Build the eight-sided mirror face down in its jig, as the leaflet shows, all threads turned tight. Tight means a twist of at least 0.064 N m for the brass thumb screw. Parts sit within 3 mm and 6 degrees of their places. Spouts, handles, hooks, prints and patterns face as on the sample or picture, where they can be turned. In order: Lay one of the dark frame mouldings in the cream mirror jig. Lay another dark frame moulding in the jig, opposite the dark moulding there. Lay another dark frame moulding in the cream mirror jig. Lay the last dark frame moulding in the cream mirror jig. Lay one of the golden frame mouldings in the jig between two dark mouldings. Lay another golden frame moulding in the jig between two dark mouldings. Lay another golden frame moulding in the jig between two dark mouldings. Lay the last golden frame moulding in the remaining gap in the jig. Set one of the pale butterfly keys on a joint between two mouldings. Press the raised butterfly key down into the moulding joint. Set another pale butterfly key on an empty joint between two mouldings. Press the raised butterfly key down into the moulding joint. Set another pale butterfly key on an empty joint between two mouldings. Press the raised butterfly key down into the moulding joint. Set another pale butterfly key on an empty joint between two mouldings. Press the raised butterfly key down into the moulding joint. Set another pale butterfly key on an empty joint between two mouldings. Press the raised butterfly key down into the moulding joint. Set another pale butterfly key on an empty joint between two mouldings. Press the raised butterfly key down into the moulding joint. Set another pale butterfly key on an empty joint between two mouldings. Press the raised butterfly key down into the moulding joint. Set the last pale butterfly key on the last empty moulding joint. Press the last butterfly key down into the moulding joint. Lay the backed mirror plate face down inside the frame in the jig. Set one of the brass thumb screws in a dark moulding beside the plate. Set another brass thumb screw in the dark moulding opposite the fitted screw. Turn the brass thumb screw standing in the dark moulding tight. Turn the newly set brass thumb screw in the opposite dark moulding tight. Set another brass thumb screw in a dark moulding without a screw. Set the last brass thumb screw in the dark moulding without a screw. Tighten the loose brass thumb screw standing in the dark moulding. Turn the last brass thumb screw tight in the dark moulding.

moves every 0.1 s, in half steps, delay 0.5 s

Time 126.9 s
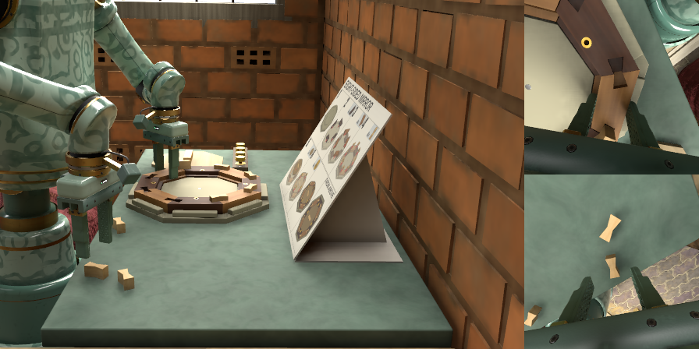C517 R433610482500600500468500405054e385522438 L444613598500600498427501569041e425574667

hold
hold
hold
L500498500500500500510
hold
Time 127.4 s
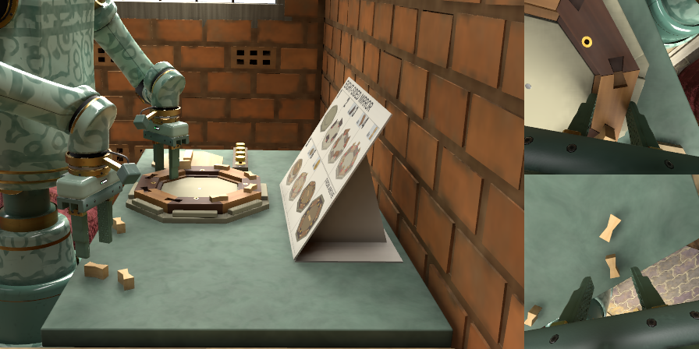C517 R433610482500600500468500405054e385522438 L445614598500600499427501569041e425574667

L500496500
L498494500
L498484500
L500474500500502500500
L503466503500510500500
L508466506500522500500
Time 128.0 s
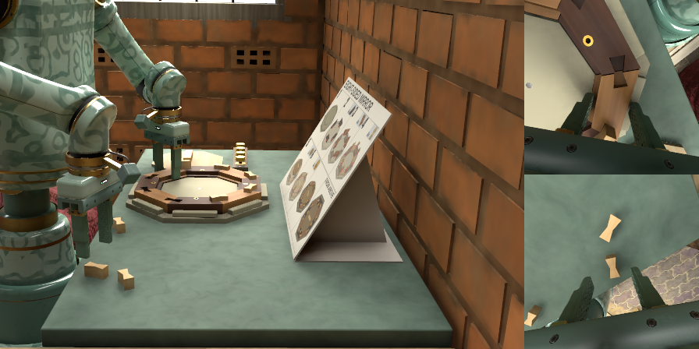C517 R433610482500600500468500405054e385522438 L445613598500600499427501569051e426574667

L519476518500530500500e507488513
L529490532500534500500
L532498535500536500500
L529500532500534500500
L520504520500524500500
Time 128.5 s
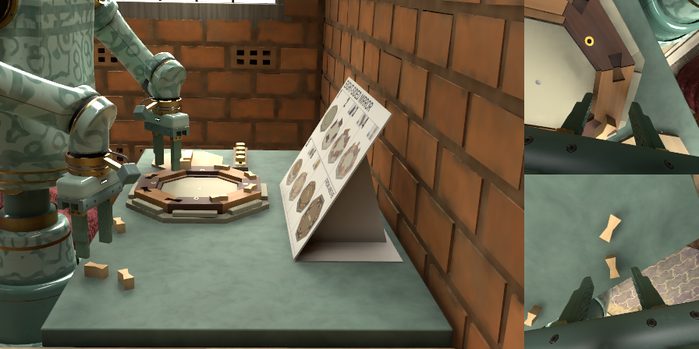C517 R433610482500600500468500405054e385522438 L445607599501600499433501574051e431570669

L509510510500512500500
L503514503
L500516502
hold
hold
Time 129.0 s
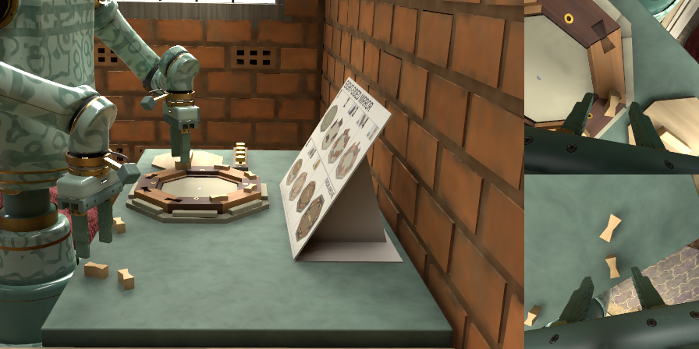C517 R433610482500600500468500405054e385522438 L453606606500600498457501590051e428568673

L498500499
hold
L500500500500502500460
L500500500501502498460
L500498500501500498462
